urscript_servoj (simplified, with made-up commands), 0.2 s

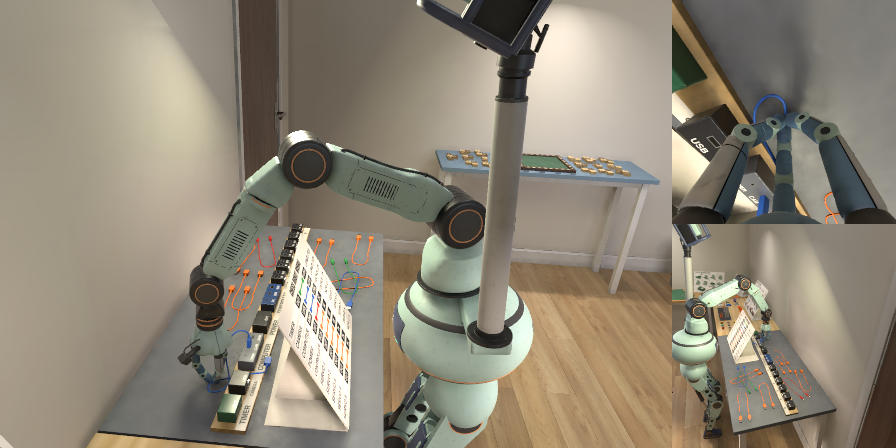R joints -17 57 87 -3 32 69, 524 162 17, -1 0 -100, 64 -77 0, 0, tips 0 -6 149, 9 5 149, -7 4 149. Torso joints 313. Base. Camera 191 1072 843, 6 -91 -41, -100 -8 4
servoj([-0.2888, 0.9986, 1.5137, -0.0442, 0.5529, 1.2033])
rq_move(255)
set_thumb([0.000, -0.006, 0.149])
set_index([0.009, 0.005, 0.149])
set_middle([-0.007, 0.004, 0.149])
set_torso([0.313])
set_base([0.000, 0.000, 0.0000])

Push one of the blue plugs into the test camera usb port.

servoj([-0.2888, 1.0006, 1.5123, -0.0440, 0.5530, 1.2030])
set_thumb([0.000, 0.004, 0.144])
set_index([-0.002, -0.002, 0.142])
set_middle([0.004, -0.003, 0.142])
set_base([0.000, 0.000, 0.0001])
